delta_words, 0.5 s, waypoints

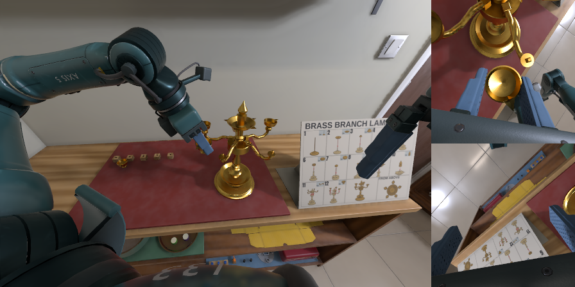R 260 144 110, 0 100 0, -90 0 44, 110. L -30 215 283, 38 90 20, 46 1 -89, 40. Base. Head 26 37. Camera 487, 0 60 80, 100 0 0

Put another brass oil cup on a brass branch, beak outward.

R right 0 L right 25 up 33 near 47 tipnear 1 close 10 B500500500
